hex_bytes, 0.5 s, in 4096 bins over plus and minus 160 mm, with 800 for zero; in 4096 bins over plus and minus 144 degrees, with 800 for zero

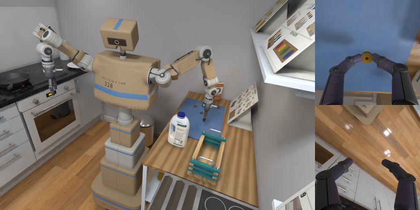R -582 505 981, -1 100 -1, 30 0 -95, 62, tips 0 -40 146, 0 39 147. L 407 743 1127, 1 100 0, -30 1 -96, 17, tips 0 16 145, 0 -18 146. Base. Camera 837, 4 50 87, 100 -7 0

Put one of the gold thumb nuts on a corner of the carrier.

7F380B80580080080082180080080080080080074EDE35C28057FD762FC7800800800800800800800800800
